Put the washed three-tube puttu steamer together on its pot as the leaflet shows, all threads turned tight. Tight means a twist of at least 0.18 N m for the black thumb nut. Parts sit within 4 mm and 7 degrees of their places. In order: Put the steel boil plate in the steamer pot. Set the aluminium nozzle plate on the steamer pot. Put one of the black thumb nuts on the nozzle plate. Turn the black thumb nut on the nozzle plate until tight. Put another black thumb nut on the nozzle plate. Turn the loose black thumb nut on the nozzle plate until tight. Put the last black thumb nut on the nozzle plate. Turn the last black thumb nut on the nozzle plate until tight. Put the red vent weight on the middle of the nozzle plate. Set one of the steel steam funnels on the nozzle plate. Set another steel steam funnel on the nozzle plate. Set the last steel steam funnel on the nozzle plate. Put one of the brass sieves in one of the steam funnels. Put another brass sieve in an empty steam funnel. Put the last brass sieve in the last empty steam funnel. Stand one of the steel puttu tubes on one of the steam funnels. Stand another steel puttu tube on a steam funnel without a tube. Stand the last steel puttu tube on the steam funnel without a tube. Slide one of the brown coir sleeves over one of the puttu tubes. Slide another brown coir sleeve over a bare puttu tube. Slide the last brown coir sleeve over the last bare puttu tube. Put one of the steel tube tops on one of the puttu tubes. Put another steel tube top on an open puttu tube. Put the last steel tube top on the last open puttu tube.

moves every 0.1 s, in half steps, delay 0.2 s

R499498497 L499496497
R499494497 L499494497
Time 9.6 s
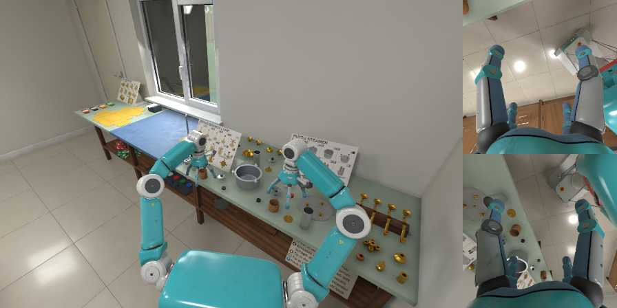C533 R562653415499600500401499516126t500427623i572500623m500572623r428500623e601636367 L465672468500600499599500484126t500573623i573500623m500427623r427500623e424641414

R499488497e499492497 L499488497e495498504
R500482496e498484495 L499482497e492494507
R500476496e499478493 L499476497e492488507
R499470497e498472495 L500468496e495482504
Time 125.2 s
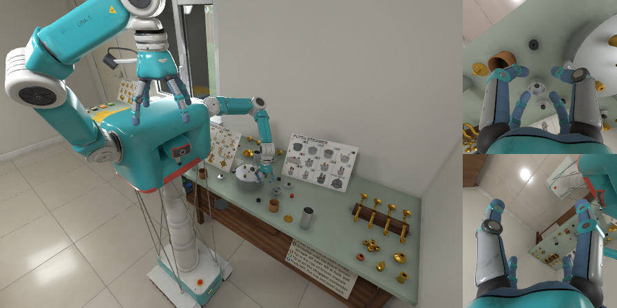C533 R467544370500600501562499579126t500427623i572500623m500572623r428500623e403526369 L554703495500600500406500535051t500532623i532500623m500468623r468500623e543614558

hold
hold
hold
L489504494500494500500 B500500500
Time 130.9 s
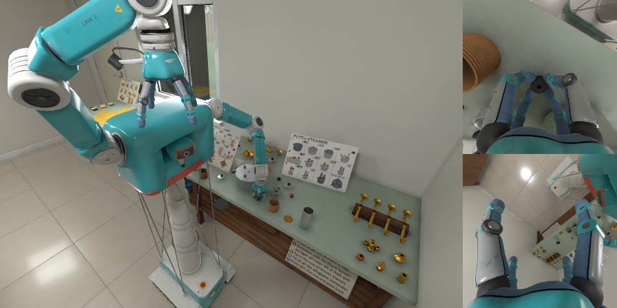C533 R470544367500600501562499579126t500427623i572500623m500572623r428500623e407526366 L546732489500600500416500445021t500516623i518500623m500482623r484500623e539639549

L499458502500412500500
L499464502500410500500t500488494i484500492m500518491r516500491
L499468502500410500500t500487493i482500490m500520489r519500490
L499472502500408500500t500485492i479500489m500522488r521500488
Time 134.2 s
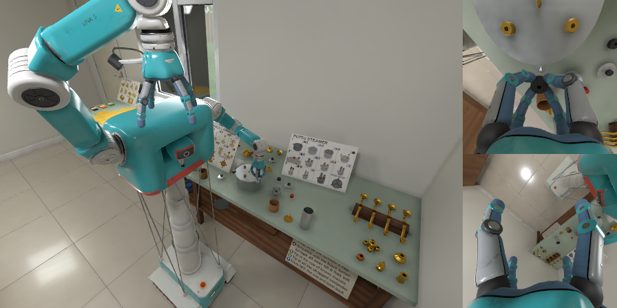C533 R470544368500600501562499579126t500427623i572500623m500572623r428500623e407526366 L545704507500600500533500594021t500516623i518500623m500482623r484500623e508651570

L499516502
L498514499
L500514500
L499514502
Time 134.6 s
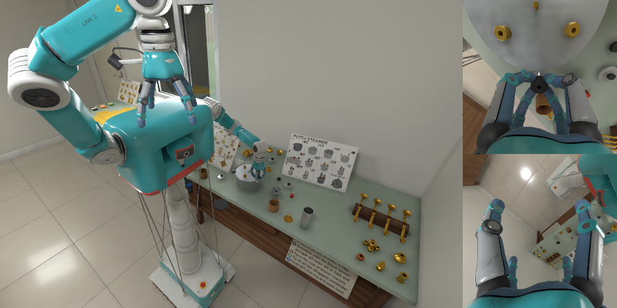C533 R470544368500600501562499579126t500427623i572500623m500572623r428500623e407526366 L545708508500600500533500594021t500516623i518500623m500482623r484500623e506652570

L499508502
L500502500
hold
L498498499
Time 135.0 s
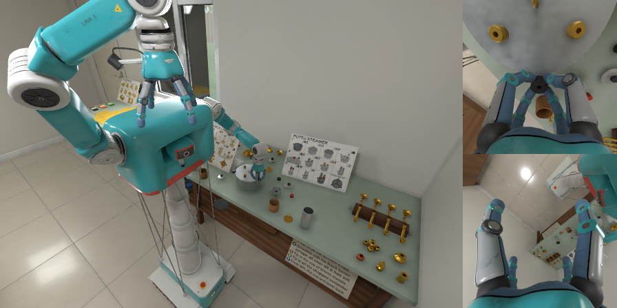C533 R470544368500600501562499579126t500427623i572500623m500572623r428500623e407526366 L545711508500600500533500594021t500516623i518500623m500482623r484500623e506652569

hold
L500506500
L500512500
hold
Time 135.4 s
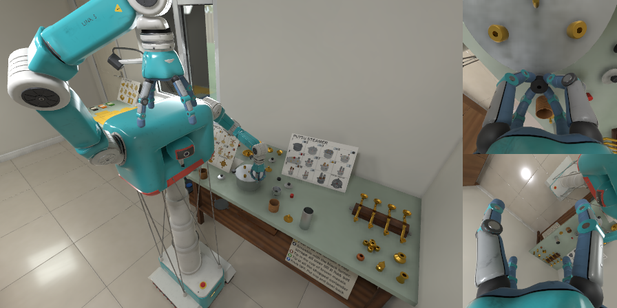C533 R470544368500600501562499579126t500427623i572500623m500572623r428500623e407526366 L545711508500600500533500594021t500516623i518500623m500482623r484500623e506653569

L500504500t500487494i483500491m500518491r517500491
Lt500486493i481500490m500520490r519500490
Lt500484491i479500488m500522488r521500488
L500504500500508500500t500484492i479500489
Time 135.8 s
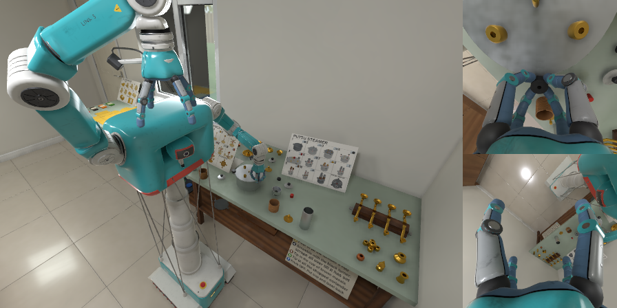C533 R469544368500600501562499579126t500427623i572500623m500572623r428500623e407526366 L545712508500600500533500594020t500516623i518500622m500483622r484500622e505653569

L500504500500546500500
L501502498500588500500
L501502498500608500500
L501502498500612500500
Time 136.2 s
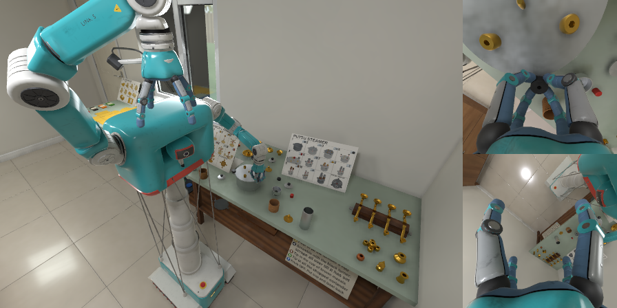C533 R469544368500600501562499579126t500427623i572500623m500572623r428500623e407526366 L545712508500600500555500584020t500516623i518500622m500483622r484500622e507651570

L501502498500612500500
L501502498500612500500
L501502498500612500500
L501502498500612500500
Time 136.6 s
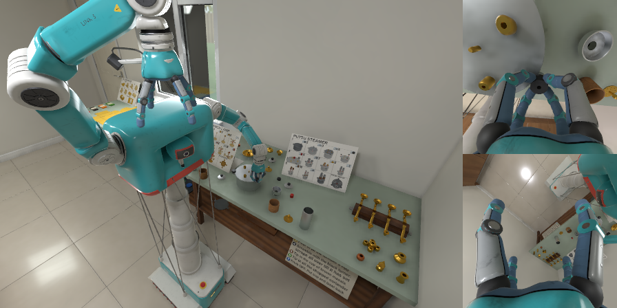C533 R469544368501600501562499579126t500427623i572500623m500572623r428500623e407526366 L545712508500600500599500516020t500516623i518500622m500483622r485500622e516641573

L501502498500614500500
L501502498500614500500
L501502498500612500500
L501502498500612500500
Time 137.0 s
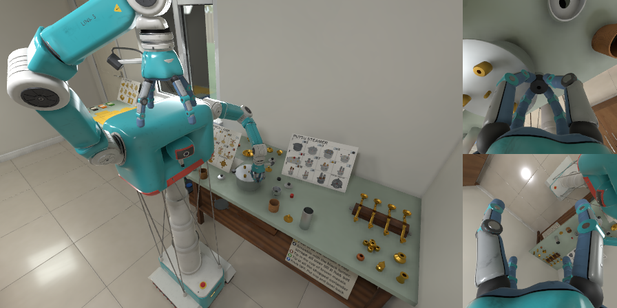C533 R469544368501600501562499579126t500427623i572500623m500572623r428500623e407526366 L545712508500600500577500436020t500516623i518500622m500483622r484500622e524632573

L501502498500614500500
L503502499500614500500
L503502499500612500500
L503502499500612500500
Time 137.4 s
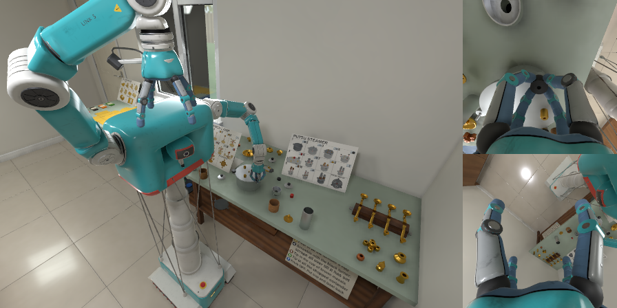C533 R469544368500600501562499579126t500427623i572500623m500572623r428500623e407526366 L544712508500600500504500400020t500516623i518500622m500483622r484500622e530626571

L504502497500614500500
L504502497500614500500
L504502497500612500500
L502502496500612500500
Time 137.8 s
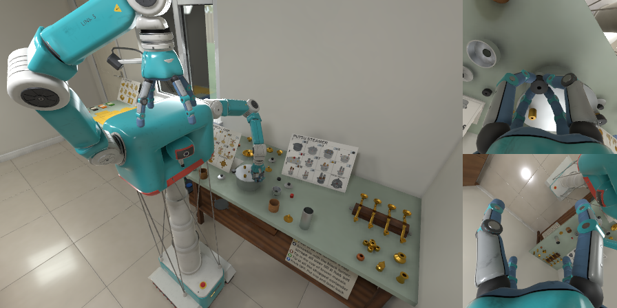C533 R469543368500600501562499579126t500427623i572500623m500572623r428500623e407526366 L544712509500600501428500431020t500516623i517500622m500483622r484500622e534621569

L502502496500612500500
L502502496500612500500
L503502495500614500500
L503502495500608500500
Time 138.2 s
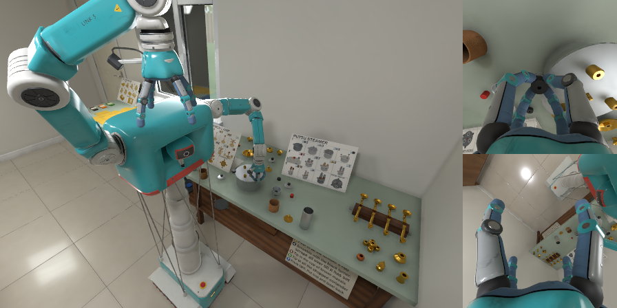C533 R469543368500600501562499579126t500427623i572500623m500572623r428500623e407526366 L545712509500600501400500507020t500516623i517500622m500483622r484500622e537617567

L503500495497584501500
L502500496497554501500
L502502496500528500500
hold
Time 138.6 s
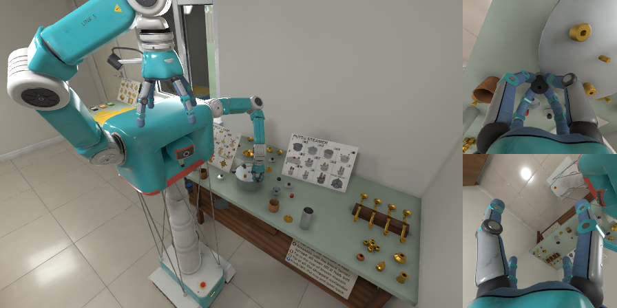C533 R469544368500600501562499579126t500427623i572500623m500572623r428500623e407526366 L545712509499600500428499570020t500516623i517500622m500483622r484500622e539614565

hold
L500502496498500499500
hold
hold
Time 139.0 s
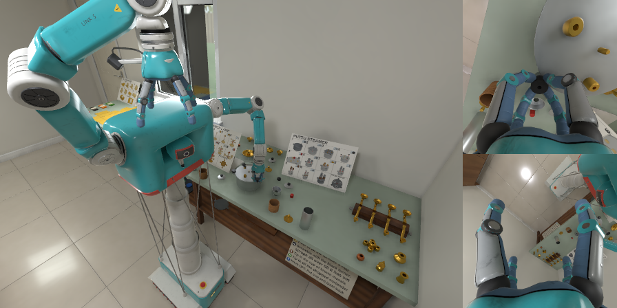C533 R469543368500600501562499579126t500427623i572500623m500572623r428500623e407526366 L545712509499600501434499575020t500516623i517500622m500483622r484500622e539614565

Lt500488494i484500493m500517492r516500492
Lt500496498i494500498m500506498r506500498
Lt500501500i501500500m500499500r499500500
Lt500502500i502500500m500498500r498500500
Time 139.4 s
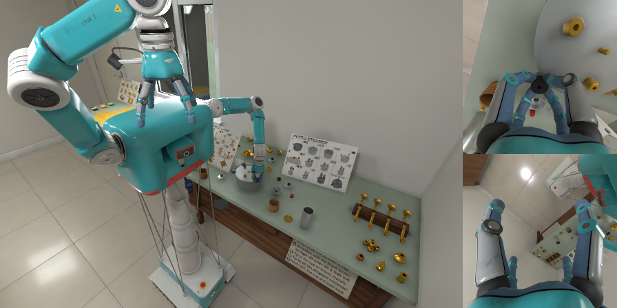C533 R469544368500600501562499579126t500427623i572500623m500572623r428500623e407526366 L545712509500600501434499575020t500516623i518500622m500483622r484500623e539614565

Lt500503500i503500500m500497500r497500500
Lt500503500i504500500m500496500r497500500
Lt500506500i506500500m500495500r494500500
Lt500506499i504500500m500495500
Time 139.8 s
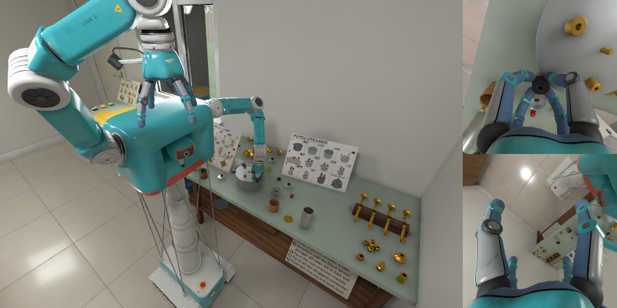C533 R470544368500600501562499579126t500427623i572500623m500572623r428500623e407526366 L545713508500600500434500575027t500520623i520500623m500481623r481500623e539614565

Lt500504499
Lt500501500
Lr499500500
hold
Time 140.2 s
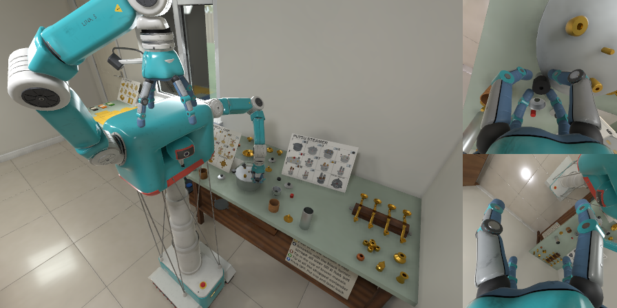C533 R470544368500600501562499579126t500427623i572500623m500572623r428500623e407526366 L545713508500600500434500575037t500526623i525500623m500476623r476500623e539614565

L500496500500492500500t500499500
L500496500500452500500
L499498502500410500500
L497500501500392500500
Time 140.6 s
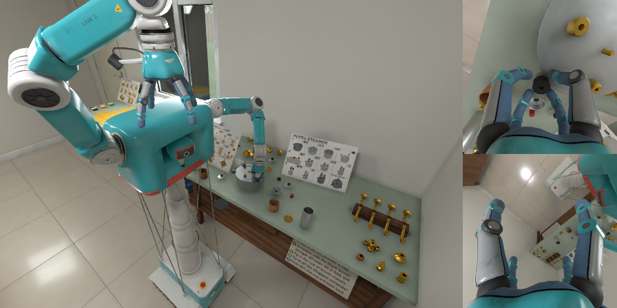C533 R470544368500600501562499579126t500427623i572500623m500572623r428500623e407526366 L545713508500600500428500570037t500526623i525500623m500475623r475500623e539614565

L499498502500386500500
L500498500498386499500
L500498500498386499500
L499498502500386500500
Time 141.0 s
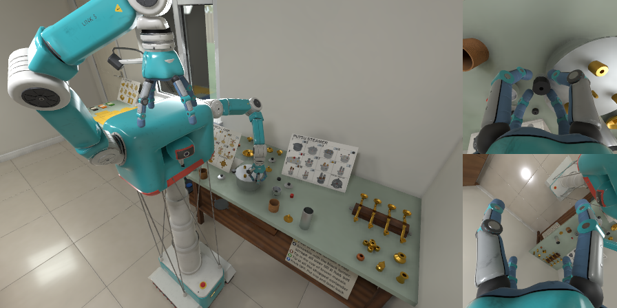C533 R470544368500600501562499579126t500427623i572500623m500572623r428500623e407526366 L545713508500600500400500495037t500525623i525500623m500475623r475500623e537617567

L499498502500386500500
L499498502498388499500
L499498502498388499500
L498498499500386500500
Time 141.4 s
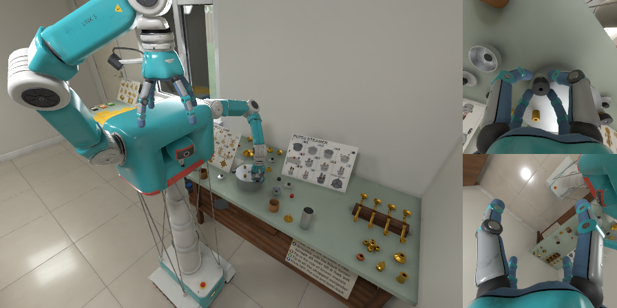C533 R470544368500600501562499579126t500427623i572500623m500572623r428500623e407526366 L545713508500600500439500421037t500525623i525500623m500475623r475500623e534621569

L500498500500386500500
L499498502498386499500
L499498502498386499500
L497498501500388500500e479526505
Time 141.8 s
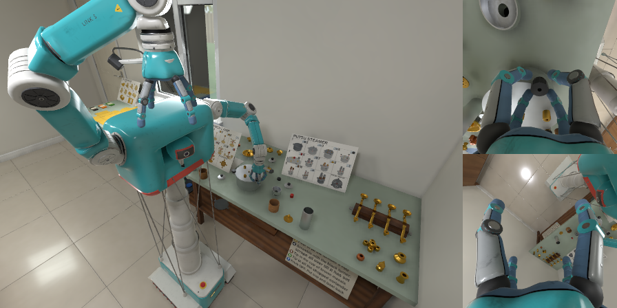C533 R470544367500600501562499579126t500427623i572500623m500572623r428500623e407526366 L545713508500600500520500402037t500525623i525500623m500475623r475500623e529626571

L500498500500388500500
L500498500500386500500
L499498502500386500500
L499498502500386500500
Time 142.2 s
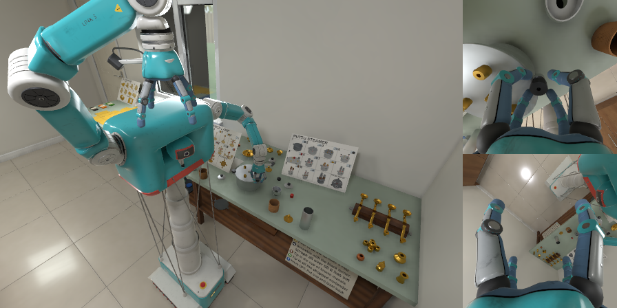C533 R470544367500600501562499579126t500427623i572500623m500572623r428500623e407526366 L545713508500600500587500451037t500525623i525500623m500475623r475500623e524632572

L499498502498386499500
L498498499498388499500
L498498499500388500500
L499498502500386500500
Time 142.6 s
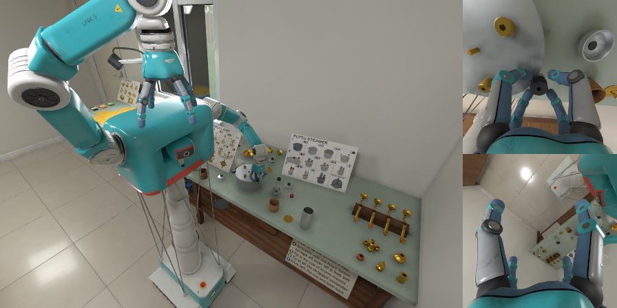C533 R470544368500600501562499579126t500427623i572500623m500572623r428500623e407526366 L545713508500600500594500535037t500525623i525500623m500475623r475500623e517641573

L499498502500392500500
L499498502500418500500
L500498500500448500500
L498500499500474500500
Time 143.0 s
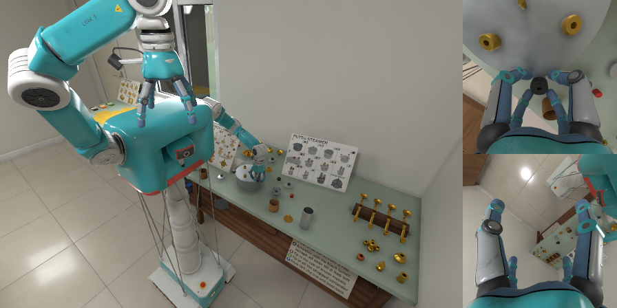C533 R470544368500600501562499579126t500427623i572500623m500572623r428500623e407526366 L545713508500600500539500592037t500525623i525500623m500475623r475500623e507651570

hold
hold
hold
L500494500t500495500i496500500m500504500r505500500
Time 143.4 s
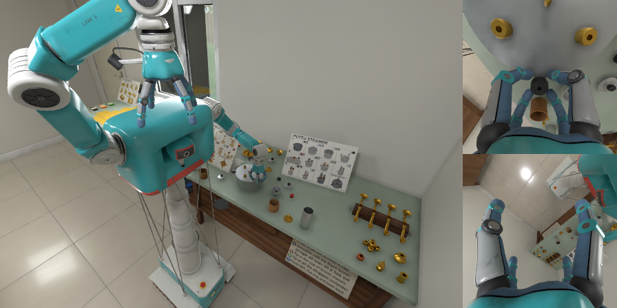C533 R470544368500600501562499579126t500427623i572500623m500572623r428500623e407526366 L545713508500600500522500597037t500525623i525500623m500475623r475500623e504654568

hold
L499494497t500495500m500504500r505500500
Lt500495500i496500500m500504500r505500500
Lt500495500i496500500m500504500r505500500
L500498500500508500500t500500499m500504500r505500500
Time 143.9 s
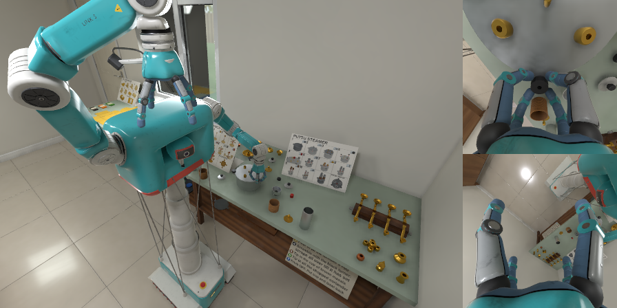C533 R470544368500600501562499579126t500427623i572500623m500572623r428500623e407526366 L545712508500600500523500597029t500520623i521500623m500478623r479500623e505654568

L500498500500548500500t500501499m500504500r505500500
L498498499500590500500i501500500m500504500r500500499
L501498498500610500500m500502500r500500499
L500498500500612500500t500494498i492500497m500507497r510500496
